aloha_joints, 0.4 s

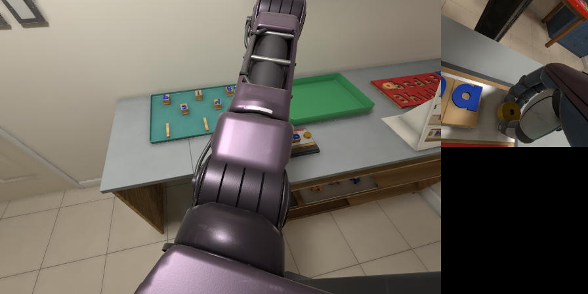R joints -1 110 -86 85 -3 56 2, 68 -518 54, 0 -9 -100, -3 100 -9, 20, tips 13 23 104, 21 56 106, 5 57 105, -8 34 48, -18 35 43. Torso joints 681. Base. Head -74 53. Camera 69 -76 594, 16 -58 -80, -96 -27 0
[-0.025, 1.911, -1.508, 1.488, -0.044, 0.980, 0.034, 0.25, 0.013, 0.023, 0.104, 0.021, 0.056, 0.106, 0.005, 0.057, 0.105, -0.008, 0.034, 0.048, -0.018, 0.035, 0.043, 0.681, 0.000, 0.000, 0.000, -1.300, 0.921]

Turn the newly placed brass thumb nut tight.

[0.143, 1.937, -1.853, 1.582, 0.688, 0.904, 0.235, 0.07, 0.015, 0.040, 0.098, 0.019, 0.045, 0.102, 0.004, 0.048, 0.102, -0.008, 0.034, 0.047, -0.018, 0.035, 0.042, 0.681, 0.000, 0.000, 0.000, -1.299, 0.921]
